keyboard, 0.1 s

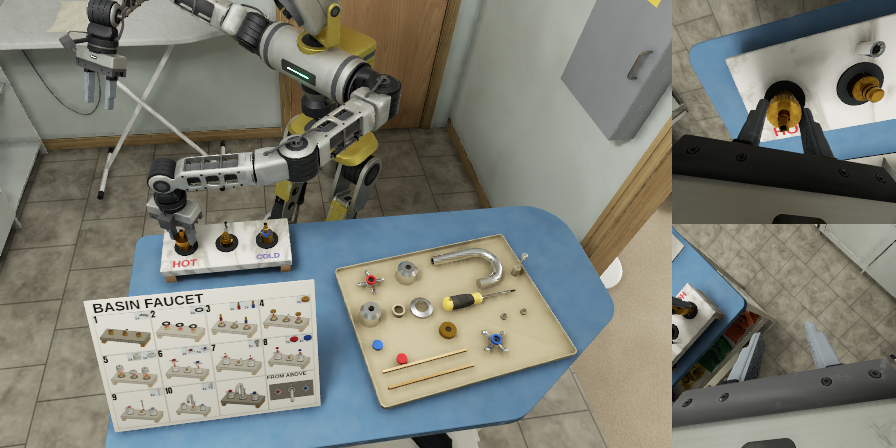R -556 744 1004, -20 88 -43, -90 0 43, 52. L -333 940 736, 0 100 0, 95 0 -31, 40. Base. Camera 1040, 4 76 64, 100 -5 0

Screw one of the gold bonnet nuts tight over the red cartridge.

L> e11 x10
